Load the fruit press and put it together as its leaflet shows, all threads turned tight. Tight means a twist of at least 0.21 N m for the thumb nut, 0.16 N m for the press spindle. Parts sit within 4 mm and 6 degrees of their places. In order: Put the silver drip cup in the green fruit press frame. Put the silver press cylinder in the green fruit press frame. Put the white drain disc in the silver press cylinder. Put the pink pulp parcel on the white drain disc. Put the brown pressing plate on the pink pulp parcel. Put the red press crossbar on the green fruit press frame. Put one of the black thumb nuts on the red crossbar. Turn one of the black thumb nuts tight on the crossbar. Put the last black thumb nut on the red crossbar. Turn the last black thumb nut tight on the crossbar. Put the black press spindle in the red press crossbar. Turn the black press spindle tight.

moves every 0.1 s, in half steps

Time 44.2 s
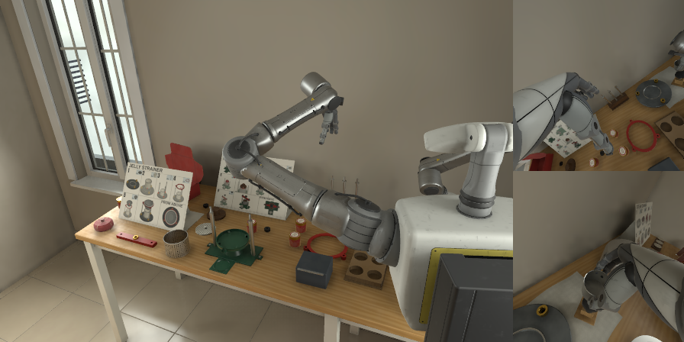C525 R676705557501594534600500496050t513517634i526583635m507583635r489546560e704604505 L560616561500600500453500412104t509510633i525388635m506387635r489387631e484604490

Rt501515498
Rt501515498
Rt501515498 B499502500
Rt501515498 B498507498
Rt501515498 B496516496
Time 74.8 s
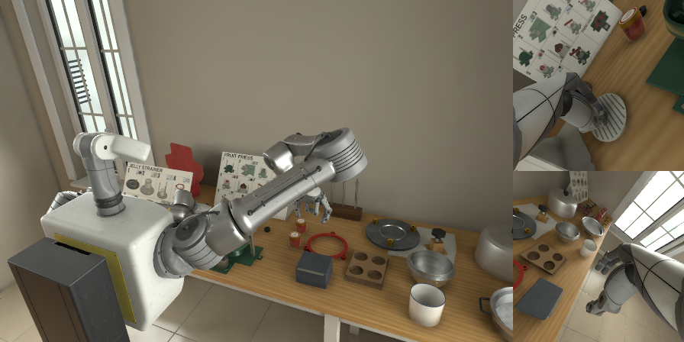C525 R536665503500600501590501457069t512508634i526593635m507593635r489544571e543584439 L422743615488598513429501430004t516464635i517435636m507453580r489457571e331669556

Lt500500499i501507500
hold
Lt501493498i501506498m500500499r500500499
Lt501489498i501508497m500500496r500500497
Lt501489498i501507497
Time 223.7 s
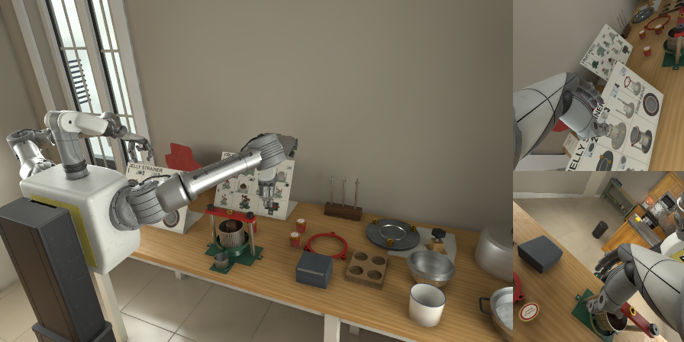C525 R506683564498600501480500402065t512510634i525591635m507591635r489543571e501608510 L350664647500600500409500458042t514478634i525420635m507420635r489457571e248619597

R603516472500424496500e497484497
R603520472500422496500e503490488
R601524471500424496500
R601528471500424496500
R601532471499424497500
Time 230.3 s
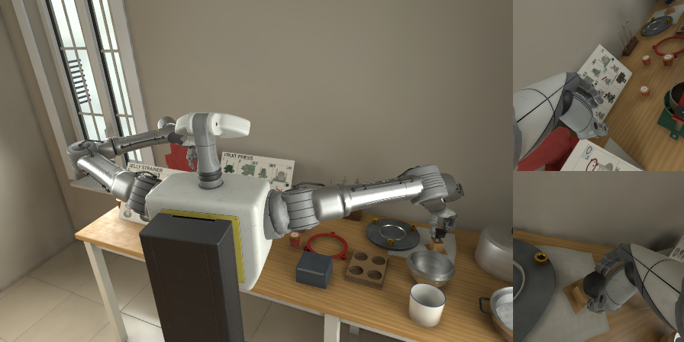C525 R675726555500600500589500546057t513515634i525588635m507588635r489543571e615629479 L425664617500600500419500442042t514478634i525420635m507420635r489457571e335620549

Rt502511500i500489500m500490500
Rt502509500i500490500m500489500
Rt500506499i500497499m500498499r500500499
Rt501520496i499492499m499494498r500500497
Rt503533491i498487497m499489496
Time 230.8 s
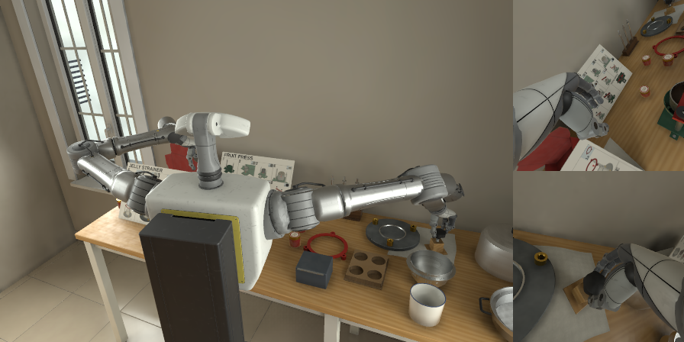C525 R675726555500600500589500546046t514520634i526583635m507582635r489543569e615629479 L425664617500600500419500442042t514478634i525420635m507420635r489457571e335620549

Rt503532491i498485497m499487496r500500497
Rt503533490i498480496m500483495r500500497
Rt503533491r500500497
Rt503532491r500500497
Rt503533490r500501497
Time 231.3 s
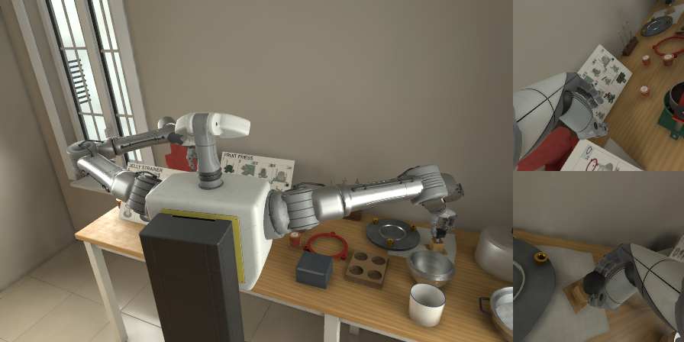C525 R675726555500600500589500546045t514521634i526582635m507582635r489544565e615629479 L425664617500600500419500442042t514478634i525420635m507420635r489457571e335620549

Rt503534490r500501497
Rt503534490r500501497
R496496498t503534490
Rt503534490r500501498
R496496498t503534490
Rt503534490r500502499
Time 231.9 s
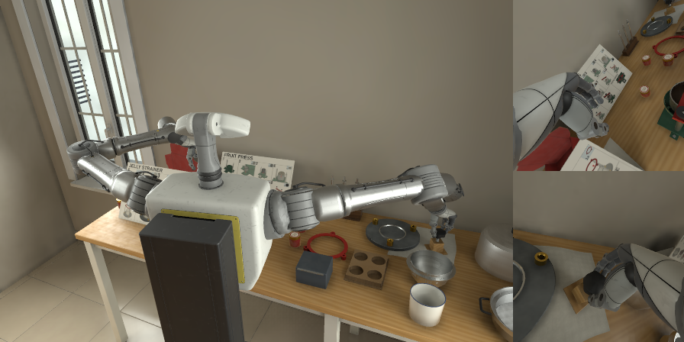C525 R675726555500600500589500546045t514521634i526582635m507582635r489545561e615629479 L425664617500600500419500442042t514478634i525420635m507420635r489457571e335620549

Rt503534490
Rt502534490
R496484498t502534490
R496464498t502534490
R496444498t502534490
R496432498t502534490
R486428498500492500500t502534490
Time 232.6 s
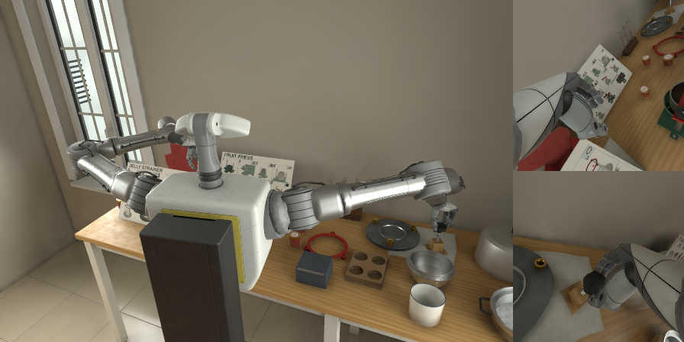C525 R674717555500600500589500546045t514521634i526582635m507582635r489547560e616623476 L425664617500600500419500442042t514478634i525420635m507420635r489457571e335620549

R463424499500480500500t502534490
R434430501500470500500t502534490
R405444501500466500500t502534490
R388456500499464502500t502534490
R381460501499464502500t502534490e496464461
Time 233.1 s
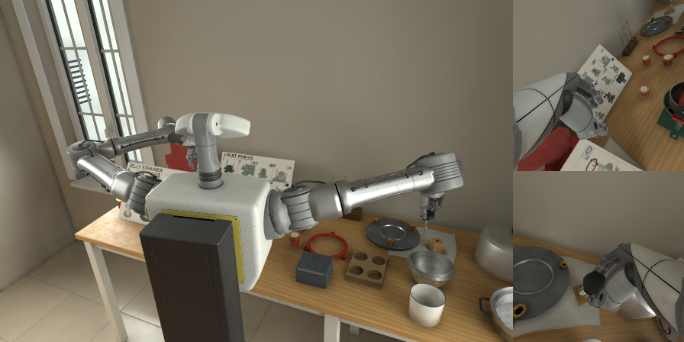C525 R657702555501600500575499566044t514521634i526582635m507582635r489547560e616611464 L425664617500600500419500442042t514478634i525420635m507420635r489457571e335620549

R381462501499464502500t502534490e495468467
R379462500499464502500t502534490
R379462500499464502500t502534490
R381462501499464502500t502534490
R381464501498464504500t502534490
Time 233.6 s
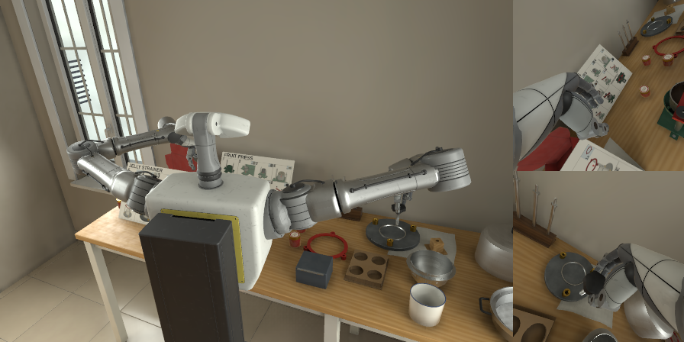C525 R628692556502600501551499586044t514521634i526582635m507582635r489547560e615605454 L425664617500600500419500442042t514478634i525420635m507420635r489457571e335620549

R381462501498464504500t502534490
R381462501499464502500t502534490
R383464502499464502500t502534490
R393466499499466502500t502534490
R408472500499472502500t502534490
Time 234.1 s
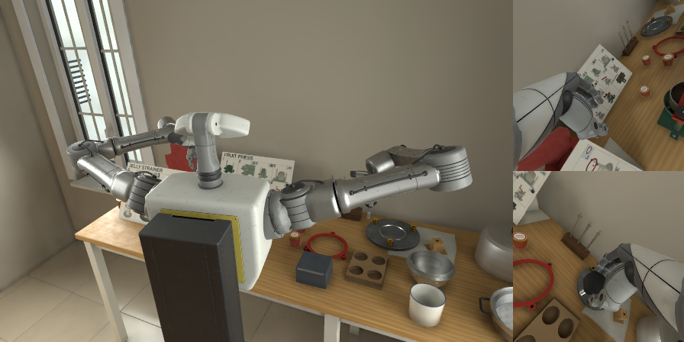C525 R599684556501600500523499597044t514521634i526582635m507582635r489547560e614603452 L425664617500600500419500442042t514478634i525420635m507420635r489457571e335620549

R436480500499480502500t502534490
R468490498t502534490e499494513
Rt502534490
Rt502534490
Rt502534490
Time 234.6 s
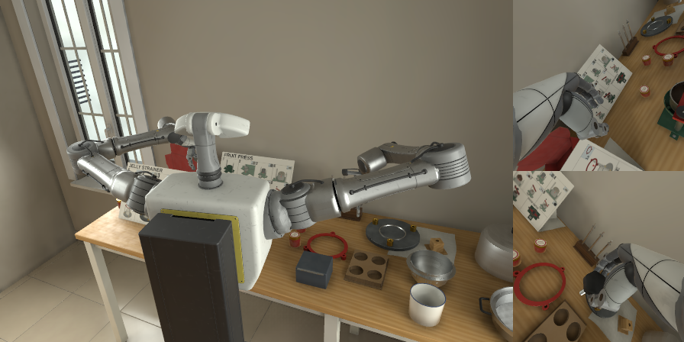C525 R591681556501600500514500599044t514521634i526582635m507582635r489547560e614601453 L425664617500600500419500442042t514478634i525420635m507420635r489457571e335620549

Rt502534490
Rt502534490
Rt502534490
R499500497t502534490
Rt502534490
Rt501534490
Rt501534490
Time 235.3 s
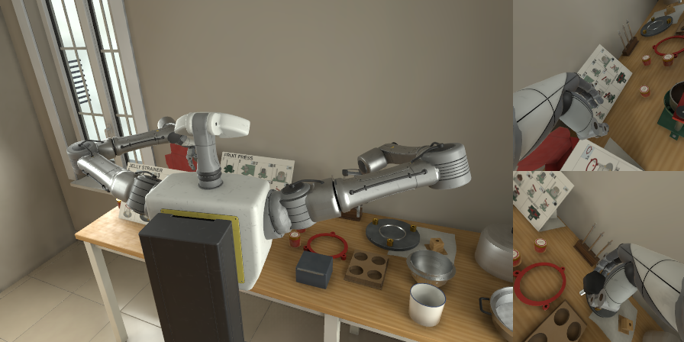C525 R591682556500600500514500599044t514521634i526582635m507582635r489547560e614601453 L425664617500600500419500442042t514478634i525420635m507420635r489457571e335620549

Rt501534490 B500501501
Rt501534490 B497507508
R498496499t501534490 B492518521
Rt501534490 B485532537
Rt501534490 B480544551
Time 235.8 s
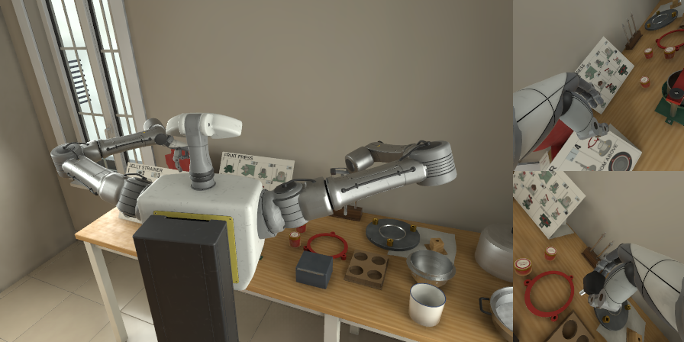C525 R574682564499600500507500600044t514521634i526582635m507582635r489547560e606601461 L405664613499600500423499436042t514478634i525420635m507420635r489457571e322619540

Rt501534490 B476552561
Rt501534490 B473556566
Rt501534490m500485496 B472557567
Rt501534490 B474554564
Rt501534490 B478548557
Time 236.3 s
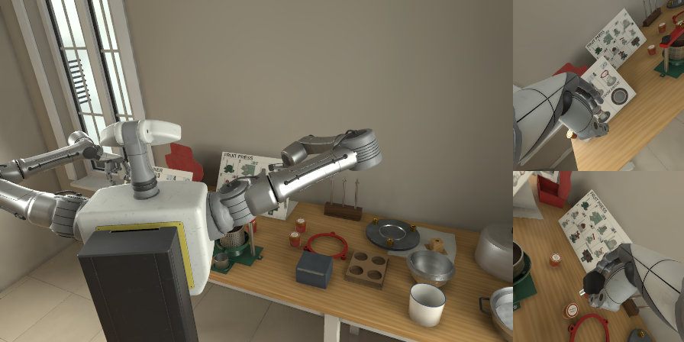C525 R514681580501600500484500599045t514521634i526582635m507582635r489547560e570601486 L337664588501600500439500420042t514478634i525420635m507420635r489457571e276619500

Rt501534490 B482538546
Rt501534490 B488526531
Rt501534490 B495513515
Rt501534490
Rt501534490
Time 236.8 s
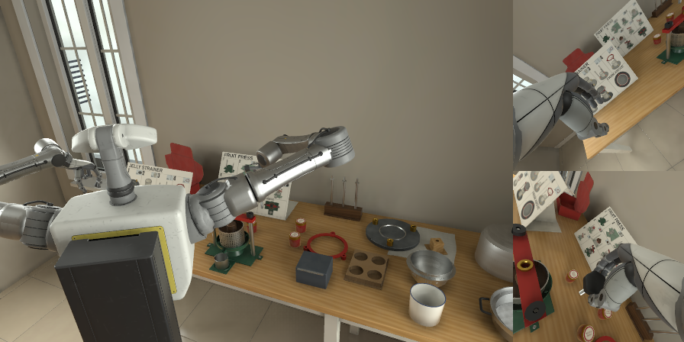C525 R494681582501600500477500597045t514521634i526582635m507582635r489547560e553602495 L318664578500600500446500416042t514478634i525420635m507420635r489457571e259620481

Rt501534490
Rt501534490
Rt501534490
Rt501534490
Rt501534490
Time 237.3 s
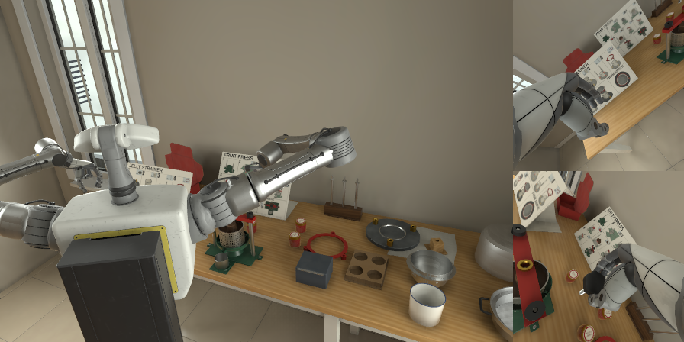C525 R494681582500600500476500597045t514521634i526582635m507582635r489547560e554601495 L317664578500600500446500416042t514478634i525420635m507420635r489457571e259619481

Rt501534490
Rt501534490
Rt501534490
R490490493500498500500t501534490
R471476487500492500500t501534490
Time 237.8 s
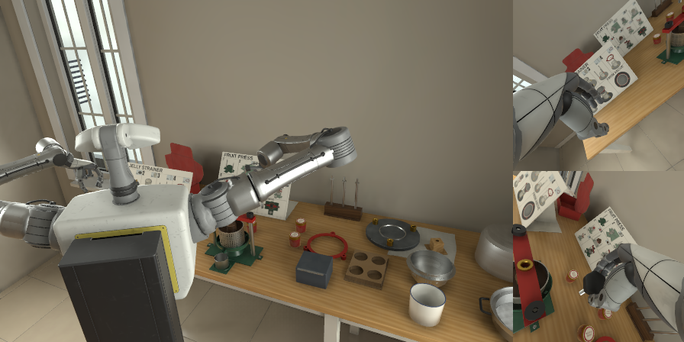C525 R493680582500600500475500597045t514521634i526582635m507582635r489547560e554601495 L318664578500600500446500416042t514478634i525420635m507420635r489457571e259619481

R448458479500484500500t501534490
R426442470500476500500t501534490
R408436465500470500500t501534490
R397444460500468500500t501534490
R404464461499470502500t501534490
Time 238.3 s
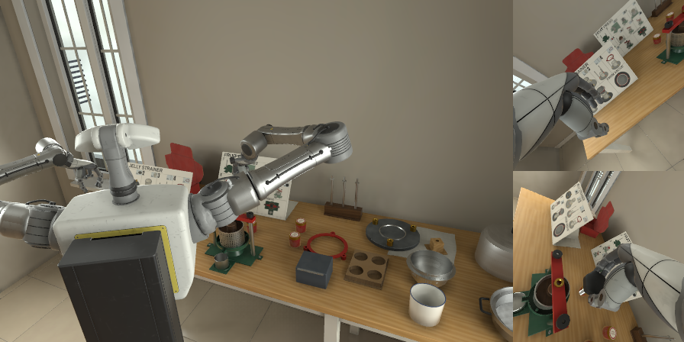C525 R472667574501600501454500589045t514521634i526582635m507582635r489547560e552599498 L318664578500600500446500416042t514478634i525420635m507420635r489457571e259620481

R418492467499474502500t501534490
R443512476499480502500t501534490e481496537
R465516484499488502500t501534490
R484508491t501534490
R496502494500498500500t501534490
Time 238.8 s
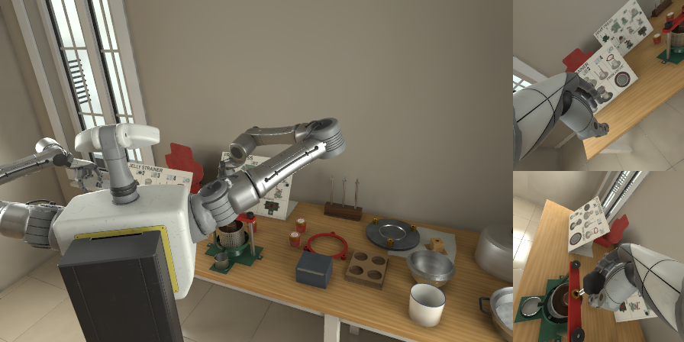C525 R461669570500600500443500582045t514521634i526582635m507582635r489547560e548598505 L318664578500600500446500416042t514478634i525420635m507420635r489457571e259620481

Rt501534490
R501498498t501534490
Rt501534490
R498504499t501534490
R493516497t501534490
R491526496t501534490
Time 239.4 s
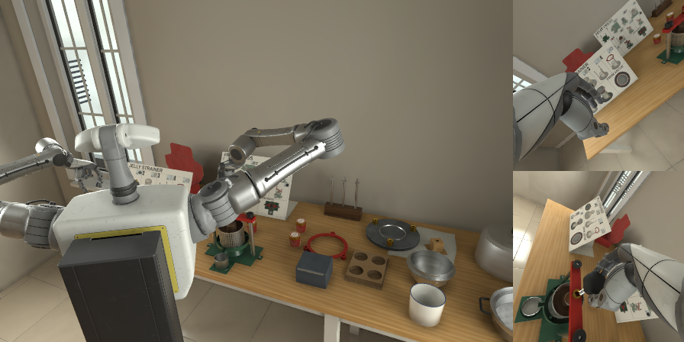C525 R460672570500600500443500582045t514521634i526582635m507582635r489547560e548598506 L318664578500600500446500416042t514478634i525420635m507420635r489457571e259620481

R493528497t501534490
R496528498t501534490
R499530497t501534490
R502534496t501534490
R502536496t501534490
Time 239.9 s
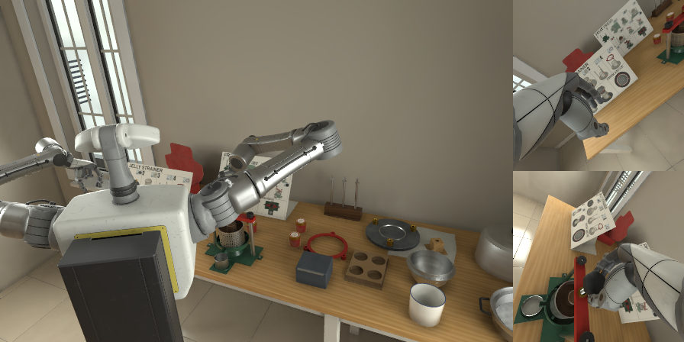C525 R460680570500600500443500582045t514521634i526582635m507582635r489547560e547601510 L318664578500600500446500416042t514478634i525420635m507420635r489457571e259620481

R499532497t501534490
R499526497t501534490
R501516498t501534490
R501506498t501534490
Rt501535490
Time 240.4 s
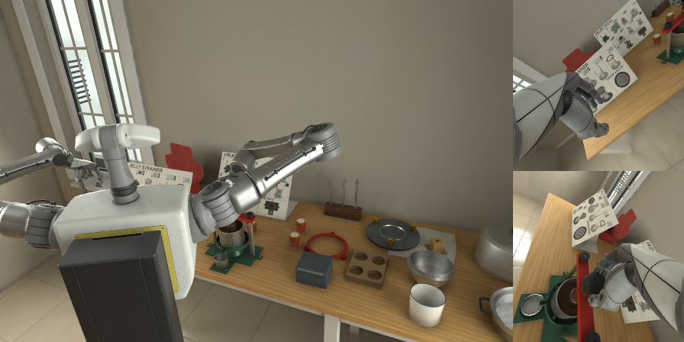C525 R460685570500600500443500582045t514520634i526581635m507581635r489547560e547603512 L318664578500600500446500416042t514478634i525420635m507420635r489457571e259620481

Rt501535490
Rt501535490
R497502497500514500500t501535490
R497502497498542499500t501535490
R496502498498570499500t501535490
R496502498500590500500t501535490e452498566
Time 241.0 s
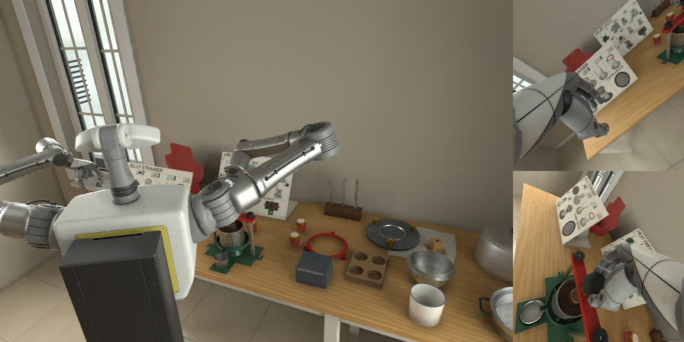C525 R460685570500600499466500594045t514520634i526581635m507581635r489547560e544603515 L318664578500600500446500416042t514478634i525420635m507420635r489457571e259620481

R496502500501604498500t501535490
R495502502499614497500t501535489
R495502502499618497500t501535489
R497502503499618497500t502535489e399520597
R497502503499618497500t503535489i498483496m499485495e401512582
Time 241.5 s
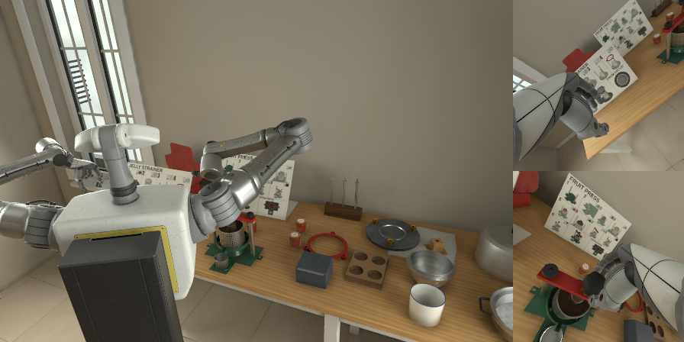C525 R460686570498600500559501581045t513519634i526580635m507580635r489547560e526605537 L318664578500600500446500416042t514478634i525420635m507420635r489457571e259620481

R497502503499618497500t503536490e397488567
R497502503499618497500t503536490e398460550
R498500505499620497500t503536490e415464536
R499500506498620499500t503535490e438480525
R501500507498618499500t503535490e464498517
